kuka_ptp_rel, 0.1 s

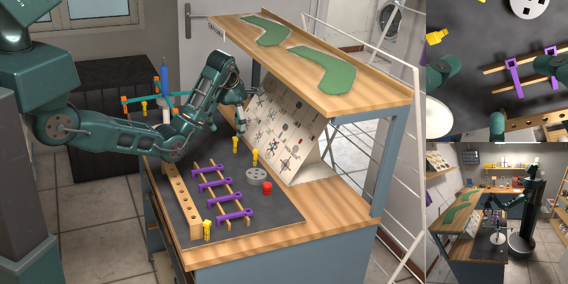R joints 27 55 91 16 -107 166, 577 -216 175, 0 0 -100, -100 3 0, 84, tips 0 -50 152, 44 25 152, -43 25 152. Torso joints 607. Base. Camera -533 -722 834, 77 39 -51, 46 -89 1

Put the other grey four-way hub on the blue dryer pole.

PTP_REL {A1 1.93, A2 -0.71, A3 -1.94, A4 0.85, A5 2.13, A6 -1.88}
GRIP(84.3)
